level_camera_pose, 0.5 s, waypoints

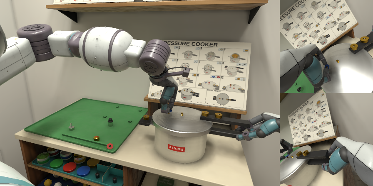R 363 346 588, -77 57 28, 33 0 94, 11, tips 22 37 153, 23 80 154, 9 55 78. L 114 303 681, 0 100 0, -40 0 -92, 5, tips 24 -39 133, 27 -73 135, 9 -55 81. Base. Camera 455, 0 32 95, 100 -1 0
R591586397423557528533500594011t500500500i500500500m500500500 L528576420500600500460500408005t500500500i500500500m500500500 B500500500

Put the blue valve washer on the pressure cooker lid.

R591586397422557527533500594000t502530490i505470489 L528576420500600500460500408000t500497499i501504498
